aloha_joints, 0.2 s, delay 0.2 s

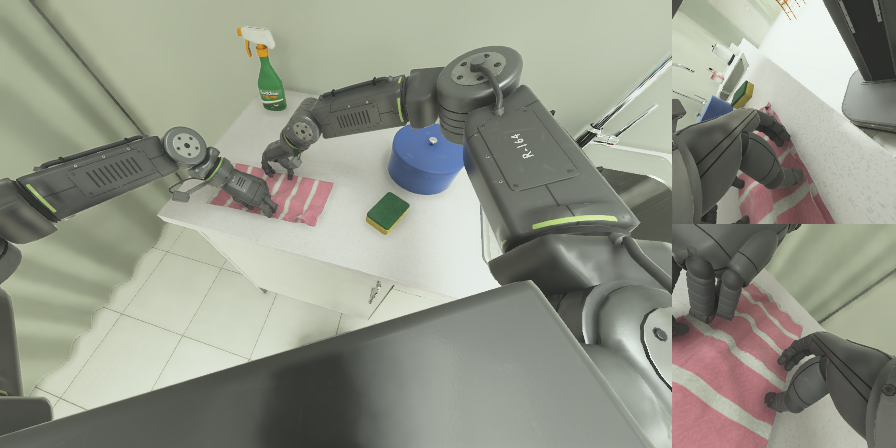R joints 95 19 -116 79 100 -29 -1, 586 14 923, 1 0 -100, 53 85 1, 40, tips 13 13 104, 20 65 105, 5 65 105, -8 34 55, -18 33 50. L joints 84 39 -98 92 120 -61 -85, 482 80 923, 13 -8 -99, 53 85 0, 40, tips 12 -13 104, 20 -65 105, 5 -65 105, -8 -34 56, -17 -33 50. Torso joints 736. Camera 119 -17 1390, 50 -14 -86, -26 -97 0
[1.460, 0.678, -1.708, 1.598, 2.102, -1.061, -1.478, 0.49, 0.012, -0.013, 0.104, 0.020, -0.065, 0.105, 0.005, -0.065, 0.105, -0.008, -0.034, 0.056, -0.017, -0.033, 0.050, 1.662, 0.334, -2.032, 1.384, 1.748, -0.508, -0.017, 0.49, 0.013, 0.013, 0.104, 0.020, 0.065, 0.105, 0.005, 0.065, 0.105, -0.008, 0.034, 0.055, -0.018, 0.033, 0.050, 0.736]

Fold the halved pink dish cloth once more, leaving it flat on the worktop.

[1.451, 0.678, -1.705, 1.573, 2.105, -1.073, -1.502, 0.34, 0.012, -0.020, 0.104, 0.020, -0.059, 0.105, 0.005, -0.058, 0.105, -0.008, -0.034, 0.056, -0.018, -0.033, 0.049, 1.650, 0.312, -2.029, 1.348, 1.771, -0.511, -0.042, 0.33, 0.013, 0.019, 0.104, 0.020, 0.058, 0.105, 0.005, 0.058, 0.105, -0.008, 0.034, 0.055, -0.017, 0.033, 0.050, 0.735]
